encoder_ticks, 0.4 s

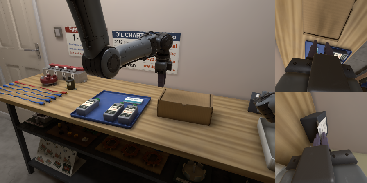R joints 9 28 -45 62 38 -11 -41, 569 -377 86, 91 -26 -34, 33 -9 94, 8. L joints 8 -2 -13 91 -30 -94 -47, 470 109 156, 10 0 -99, -99 1 -10, 28. Torso joints 756. Base. Camera -361 -62 468, 87 31 -39, 34 -94 0
2146,2366,1535,2753,2478,1921,1585,8,2135,2023,1900,3086,1703,979,1514,28,756,0,0,2048

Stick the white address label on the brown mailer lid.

2145,2366,1535,2753,2479,1922,1585,0,2135,2024,1898,3086,1703,978,1516,28,756,0,0,2048
